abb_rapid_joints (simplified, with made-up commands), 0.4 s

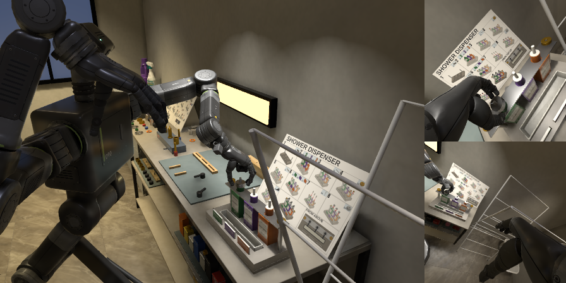R joints 110 67 -41 102 -75 116 -162, 322 -344 548, 0 0 -100, 89 45 0, 96, tips 15 -12 123, 21 106 124, 4 106 125, -13 107 122, -28 104 102. L joints 104 40 -115 120 52 -77 107, 462 158 171, 1 -1 -100, -95 -30 0, 41, tips 15 -19 125, 24 -75 125, 6 -75 125, -10 -40 66, -21 -39 60. Torso joints 300. Base. Camera 596 -845 736, -21 90 -37, 98 22 -2
T_ROB_R: MoveAbsJ [109.9,67.0,-40.8,102.0,-74.6,115.6,-161.9], v10, fine, tool0;
T_ROB_R: g_MoveTo 96.0;
T_ROB_R: Set_thumb [15.0,-12.1,123.1];
T_ROB_R: Set_index [21.1,105.7,124.2];
T_ROB_R: Set_middle [4.0,106.3,125.3];
T_ROB_R: Set_ring [-12.5,106.7,121.6];
T_ROB_R: Set_little [-28.1,104.4,102.2];
T_ROB_L: MoveAbsJ [104.5,39.5,-115.5,120.1,51.7,-77.5,107.3], v10, fine, tool0;
T_ROB_L: g_MoveTo 41.3;
T_ROB_L: Set_thumb [15.3,-18.6,124.6];
T_ROB_L: Set_index [24.1,-74.8,125.1];
T_ROB_L: Set_middle [5.9,-75.0,125.2];
T_ROB_L: Set_ring [-9.8,-40.4,66.3];
T_ROB_L: Set_little [-21.5,-39.4,59.5];
Set_torso [300.2];
Set_base [0.0,0.0,0.0];

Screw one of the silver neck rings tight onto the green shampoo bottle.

T_ROB_R: MoveAbsJ [109.8,67.2,-41.0,102.3,-74.5,115.2,-161.8], v10, fine, tool0;
T_ROB_R: Set_thumb [14.9,-12.0,123.1];
T_ROB_L: MoveAbsJ [100.2,26.4,-110.4,106.5,69.1,-101.0,141.1], v150, fine, tool0;
T_ROB_L: g_MoveTo 32.5;
T_ROB_L: Set_thumb [15.4,-24.6,124.6];
T_ROB_L: Set_index [24.1,-70.8,125.1];
T_ROB_L: Set_middle [5.9,-70.0,125.2];
T_ROB_L: Set_ring [-9.8,-39.7,65.7];
T_ROB_L: Set_little [-21.3,-39.4,59.5];
Set_torso [301.9];
Set_base [-0.1,-0.2,0.0];
